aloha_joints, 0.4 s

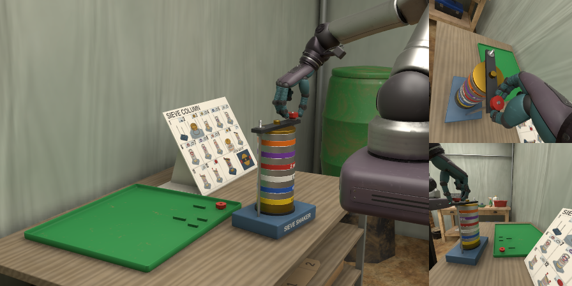R joints 95 53 68 89 -12 65 -85, 413 -293 304, 1 0 -100, 63 78 1, 30, tips 15 22 125, 23 68 125, 6 67 125, -10 40 66, -22 39 59. Torso joints 785. Base. Camera -113 1058 551, 48 -84 -23, -87 -50 0
[1.660, 0.923, 1.190, 1.554, -0.202, 1.133, -1.489, 0.31, 0.015, 0.022, 0.125, 0.023, 0.068, 0.125, 0.006, 0.067, 0.125, -0.010, 0.040, 0.066, -0.022, 0.039, 0.059, 0.785, 0.000, 0.000, 0.000]

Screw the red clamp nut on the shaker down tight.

[1.632, 0.948, 1.189, 1.517, -0.220, 1.198, -1.538, 0.27, 0.015, 0.024, 0.124, 0.023, 0.063, 0.125, 0.006, 0.063, 0.125, -0.010, 0.040, 0.066, -0.021, 0.039, 0.059, 0.785, 0.000, 0.000, 0.000]
